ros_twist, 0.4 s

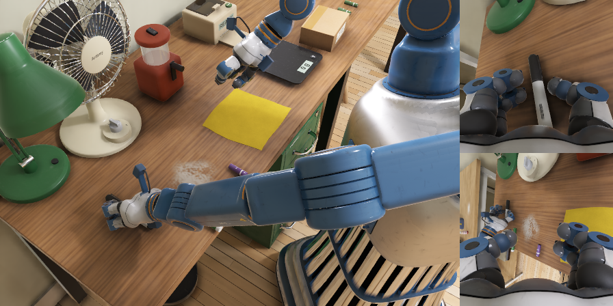R 427 -246 183, 70 10 -71, -50 -64 -58, 50, tips 0 -37 109, 15 36 110, -15 36 110. L 691 -54 22, 64 -51 -58, -76 -57 -33, 30, tips 0 27 108, 15 -26 109, -15 -25 109. Camera 547 453 760, -11 -64 -76, -98 18 -1

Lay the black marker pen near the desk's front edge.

right_twist: {linear: {x: 0.000, y: 0.000, z: 0.000}, angular: {x: 0.00, y: 0.00, z: 0.00}}
right_gripper: {position: 0.050}
right_thumb: {thumb_x: 0.000, thumb_y: 0.000, thumb_z: 0.000}
right_index: {index_x: 0.000, index_y: 0.000, index_z: 0.000}
right_middle: {middle_x: 0.000, middle_y: 0.000, middle_z: 0.000}
left_twist: {linear: {x: 0.001, y: -0.001, z: -0.011}, angular: {x: 0.00, y: 0.00, z: 0.00}}
left_gripper: {position: 0.021}
left_thumb: {thumb_x: 0.000, thumb_y: -0.013, thumb_z: 0.000}
left_index: {index_x: 0.000, index_y: 0.011, index_z: 0.000}
left_middle: {middle_x: 0.000, middle_y: 0.014, middle_z: -0.001}
